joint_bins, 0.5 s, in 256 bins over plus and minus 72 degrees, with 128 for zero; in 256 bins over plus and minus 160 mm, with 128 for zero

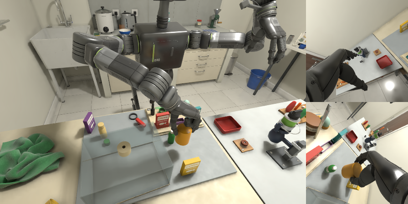R joints 117 33 -112 76 -44 53 111, 599 -108 141, 24 1 -97, -3 100 0, 47, tips 15 16 124, 24 77 125, 6 77 125, -10 40 58, -21 40 53. L joints 104 54 -47 108 78 -111 46, 465 274 326, 0 0 -100, -100 0 0, 96, tips 15 12 123, 21 -106 124, 4 -106 125, -13 -107 122, -28 -104 102. Torso joints 202. Base. Camera 886 -328 550, -73 25 -64, 31 95 2

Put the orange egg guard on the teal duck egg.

132 127 137 144 135 142 114 85 128 128 128 128 128 128 128 128 128 128 129 127 128 129 127 127 128 128 128 128 129 128 255 128 128 128 128 128 128 128 128 128 128 128 128 128 128 128 130 128 128 128
